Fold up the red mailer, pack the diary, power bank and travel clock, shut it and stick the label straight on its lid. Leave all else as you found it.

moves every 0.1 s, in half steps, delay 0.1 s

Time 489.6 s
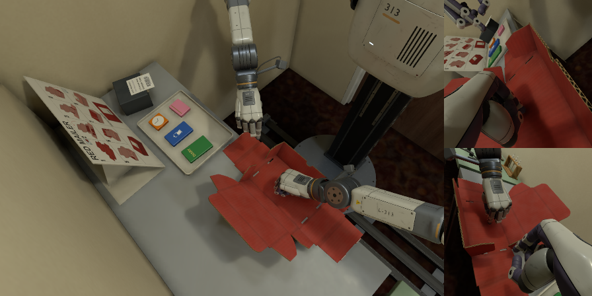C562 R509702369509597479499479402003t519538605i517567629m505546594r490540566l478539560e500651483 L529729328473596492570514430000t521456581i517452624m506457575r490460567l478461560e611639272

Rt499471503i505520496m501538512
Rt499487498i504510497m501522501
hold
hold
R509502478503488506500t500504501i501499500m500499499 L500506502
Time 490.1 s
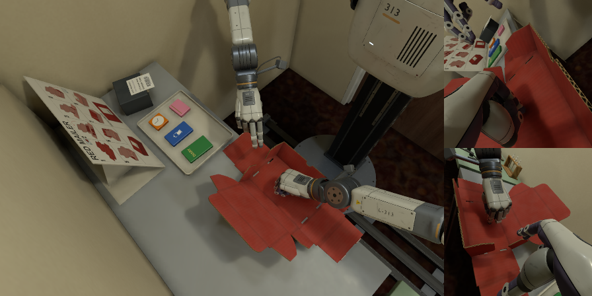C562 R509702369509597479499479402096t515488623i523603625m506606626r490540566l478539560e500651483 L529729328473596492570514430000t521456581i517452624m506457575r490460567l478461560e611639272

R522502460504478512500t500511501i500489500m500488499 L502490500
R527500451504474516500t500515501m500488500 L512484484
R529498455504474516500t500512500i500493499m500487500 L531482465502500500500i501505499
R534496456504474516500t500511499i501491499m500488500 L542484457508494497500i501509498
R534498456504476516500t500512500i500489500m500488500 L542488455517488493500i501508498
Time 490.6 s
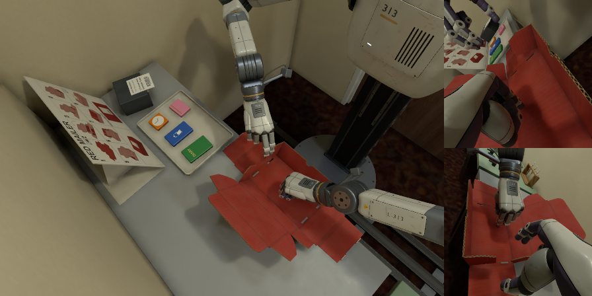C562 R515702358501599484521484404071t515505624i523591626m506591625r490540566l478539560e498661472 L534726323474596493571514431000t521456581i516446626m506457575r490460567l478461560e615634270

R529500455504476516500t500513500i500488500m500488500 L537490454528478488500
R529502455504474516500t500512500i500488500m500488500 L535492450538470484500
R529500455504474516500t500509500i500489500m500489500 L537492452544466481500i500501500
R532500457504474516500t500502500i500498500m500498500 L539492451546464481500
R530506457504474516500t501514497i499493498m500493498r500501498l501500498 L539492449546464481500e514468498
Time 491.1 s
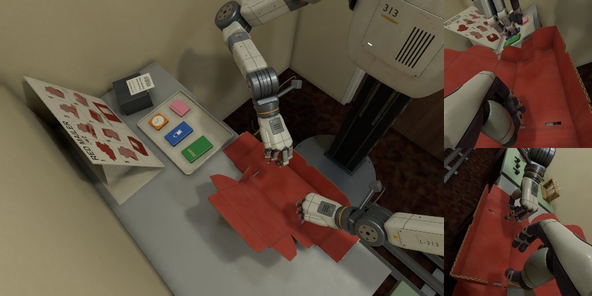C562 R523701346490599487545493411035t515522624i524572626m506572625r490540566l478539560e495669453 L545723311486597519587522456000t521456581i517452625m506457575r490460567l478461560e623623267

R528516457502476514500t500502500i500497500m500498500r501500500l501500500 L536494446544466481500e530490495
R521528464501486508500t501513497i499491499m500492498r500500499l501500498 L532498444543466479500e538508494
R514540476t500496501i500502501m500501501r500500501l500500501 L525502441545464479500e536516494
R506548487i501502500r500500501e509512493 L517506439546464481500e522522499
R499552494e512516502 L509508438546466481500e512528500
